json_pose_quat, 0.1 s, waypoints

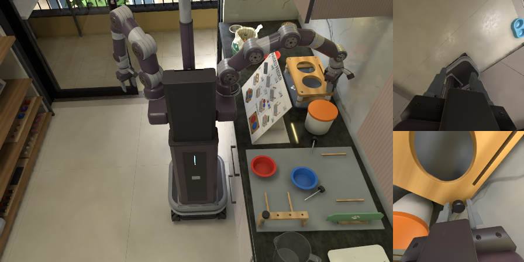R 64 -733 133, 1 -15 -99, 70 -70 11, 38. L 240 365 53, 0 0 -100, 64 -77 0, 56. Base. Camera -1129 -33 1260, 64 1 -77, -3 -100 -4
{"right": {"position": [0.064, -0.733, 0.133], "rotation": [0.071, 0.923, 0.378, -0.025], "gripper": 0.038}, "left": {"position": [0.240, 0.365, 0.053], "rotation": [0.000, 0.941, 0.338, 0.001], "gripper": 0.056}, "base": [0.000, 0.000, 0.000]}

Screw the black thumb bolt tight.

{"right": {"position": [0.065, -0.733, 0.133], "rotation": [0.073, 0.915, 0.397, -0.028]}, "left": {"position": [0.241, 0.365, 0.053]}}
